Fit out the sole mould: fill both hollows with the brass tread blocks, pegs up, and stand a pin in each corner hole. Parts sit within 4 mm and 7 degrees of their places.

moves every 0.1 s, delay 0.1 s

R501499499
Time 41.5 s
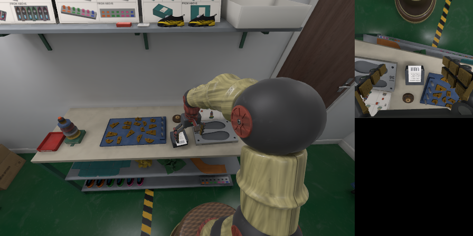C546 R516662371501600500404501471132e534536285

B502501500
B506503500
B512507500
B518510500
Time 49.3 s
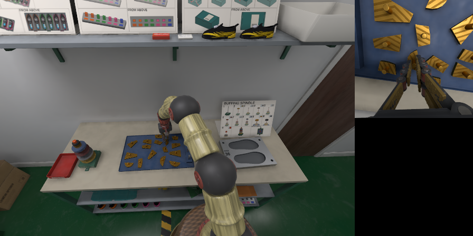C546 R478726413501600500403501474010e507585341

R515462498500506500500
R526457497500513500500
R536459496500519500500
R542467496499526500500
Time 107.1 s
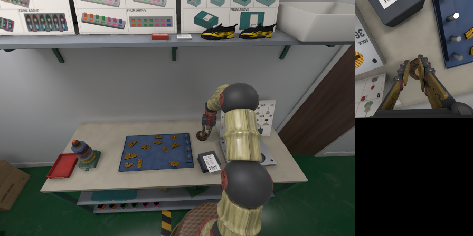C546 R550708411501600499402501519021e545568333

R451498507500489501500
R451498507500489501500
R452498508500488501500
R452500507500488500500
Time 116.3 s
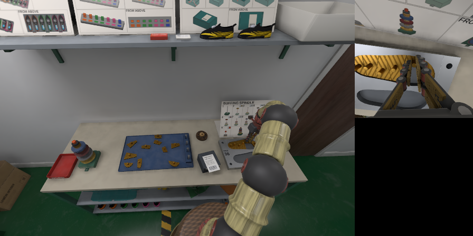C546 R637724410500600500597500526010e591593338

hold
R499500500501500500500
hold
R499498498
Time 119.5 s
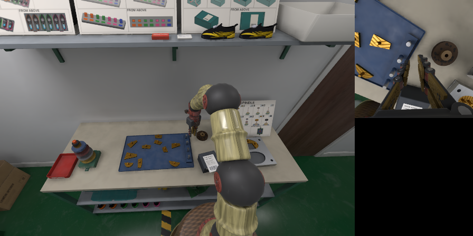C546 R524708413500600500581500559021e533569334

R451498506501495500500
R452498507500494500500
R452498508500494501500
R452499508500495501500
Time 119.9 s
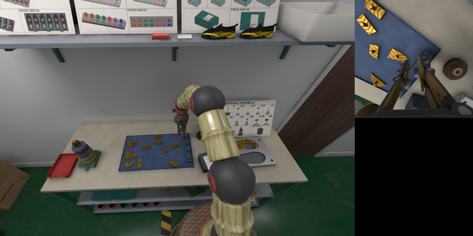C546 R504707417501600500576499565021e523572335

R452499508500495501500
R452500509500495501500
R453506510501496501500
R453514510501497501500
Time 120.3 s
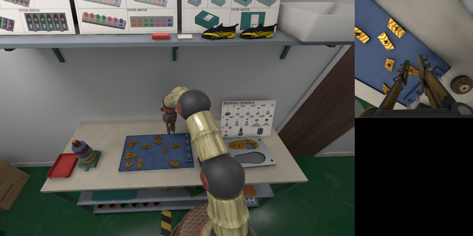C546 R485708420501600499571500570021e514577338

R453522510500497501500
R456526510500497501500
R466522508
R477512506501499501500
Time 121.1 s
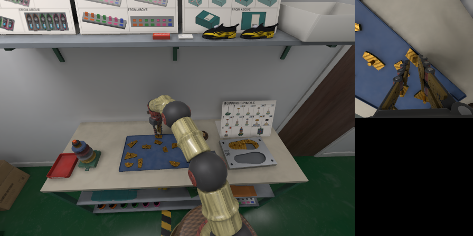C546 R461720426500600500568500574021e499594344

hold
hold
R502499500
R503498500
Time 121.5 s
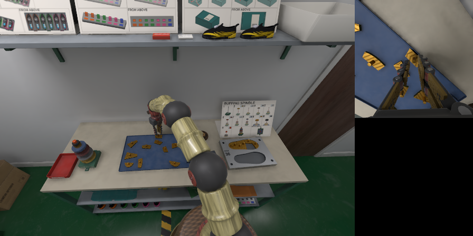C546 R461720426500600500568500574021e499594344

hold
R502498499
hold
hold
R501506499
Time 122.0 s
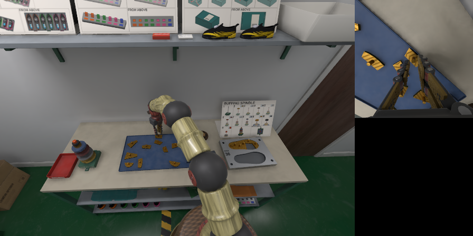C546 R462720426500600500568500574021e500594344

R501514499
R501517498
R500513499501500500486
R501507499
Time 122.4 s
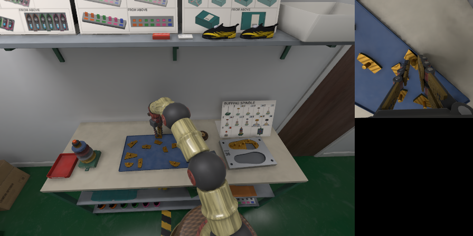C546 R462726426500600500568500574021e499597345

R502503498
hold
R501498499
hold
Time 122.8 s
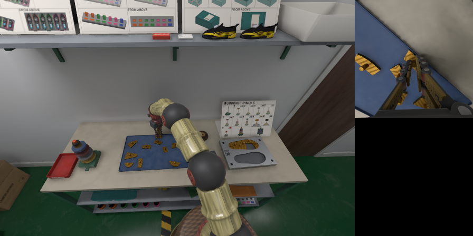C546 R462727426500600500568500574010e499598346

R501496499
R501488499
R503477499500499500500
R514463497500495500500
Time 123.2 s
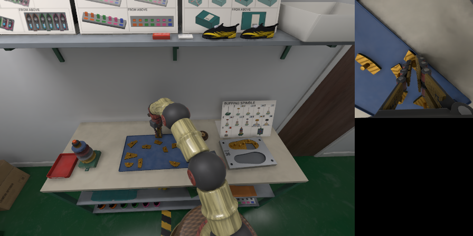C546 R462725425500600500568500574010e499597345

R528455495500490500500
R544452492500482501500
R555457490499476500500
R561471489499472500500
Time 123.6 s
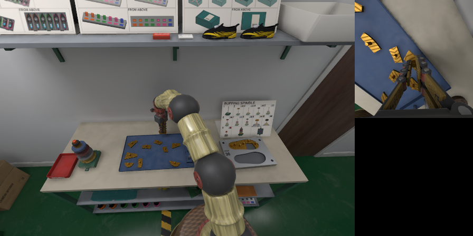C546 R474709423499600501553499585010e506584340

R561485490499470499500
R560496490499469499500
R560497491500469499500
R561498489500470499500
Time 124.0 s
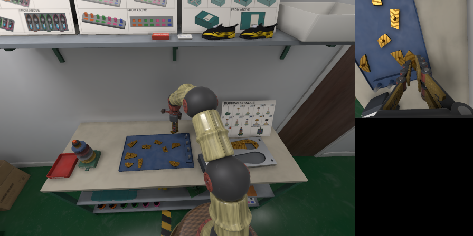C546 R498703420499600500514500599010e518573336

R561497489500470499500
R561497490500470499500
R560499491500469500500
R559499491500469500500
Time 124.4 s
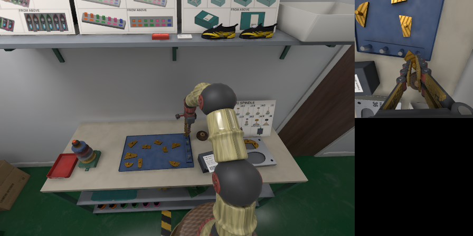C546 R522703416499600500471499596010e530568333

R559498490500470499500
R559497490500470499500
R559497491500470499500
R559498491500469499500
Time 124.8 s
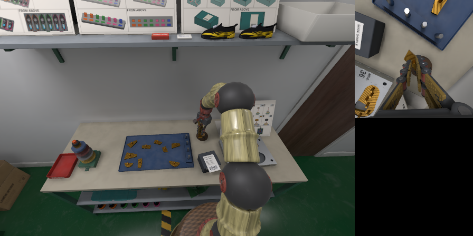C546 R546703412499600500434499575010e542566331

R559499492500469499500
R559498491500470499500
R559498492500470499500
R558497492501470499500
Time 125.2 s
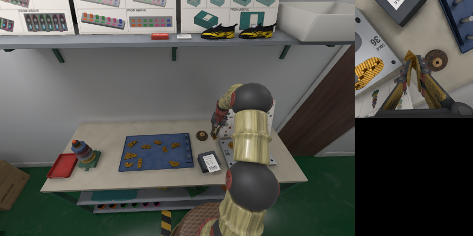C546 R570704409499600500409499541010e553566330

R558498492501469499500
R558497492501469499500
R558498492500470499500
R559498492500470499500
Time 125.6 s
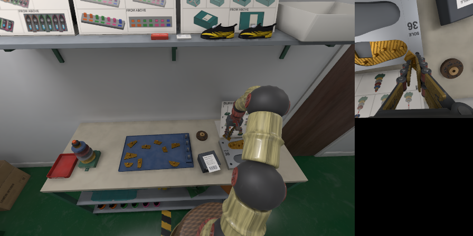C546 R594703406499600500400499499010e565568329

R559499492500470499500
R559502493501470499500
R557508493501470499500
R554518493500471499500
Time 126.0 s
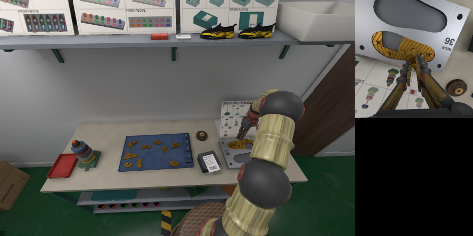C546 R618705403499600500409499458010e577572328

R549524494500473499500
R537521495500479499500
R523511497501486499500
R509501498
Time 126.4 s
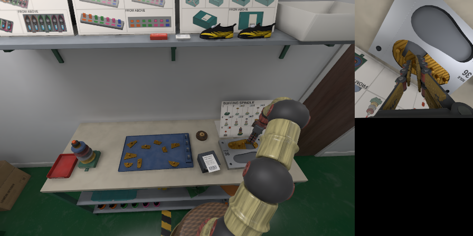C546 R636714401499600499429499430010e588582330

R501498498501498499500
hold
hold
hold
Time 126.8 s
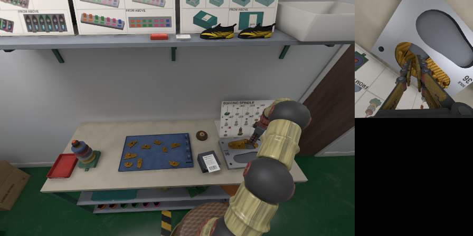C546 R638714401500600500431500427010e590583330

hold
R498497499
Re501498505
R498497498
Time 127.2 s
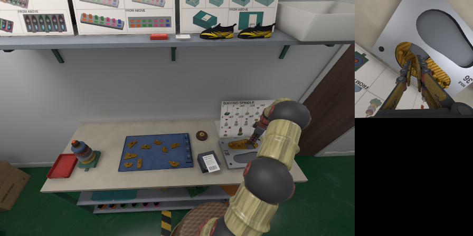C546 R638714401500600500431500427010e590583330

hold
hold
hold
R500502499
R500507499
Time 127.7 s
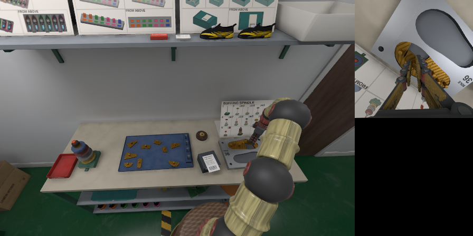C546 R638714401500600500431500427010e590582330

R500512498
R500511499
R499510498
R499508499
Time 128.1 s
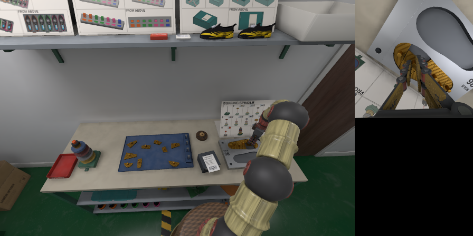C546 R638720401500600500431500427010e591585332

R499506499
R500504501
R500502502
R499501502
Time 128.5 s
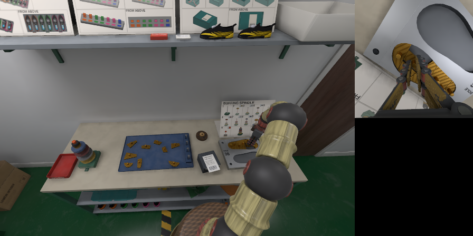C546 R638723401500600500431500427010e591587333

R499499502
R499498502
R499498501
hold
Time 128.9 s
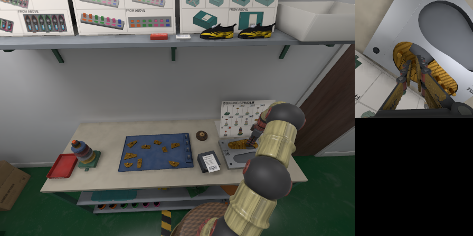C546 R638724403500600500431500427010e592589334

R500499499
R500498499
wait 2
R500498499500500499511
R500499499
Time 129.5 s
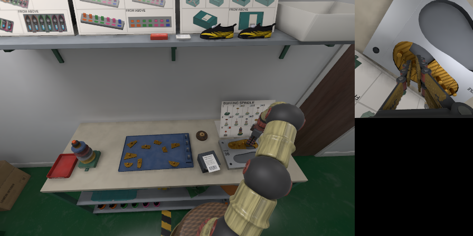C546 R638724403500600500431500427010e592589334

hold
hold
hold
R498496498
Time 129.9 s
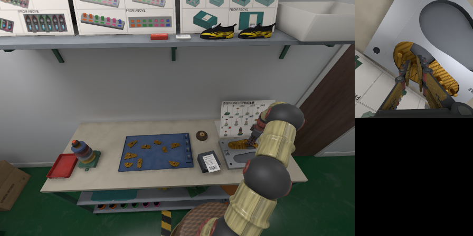C546 R638724403500600500431500427018e592589334

R498487499
R497476499
R488464499500496500500
R475459498500491501500
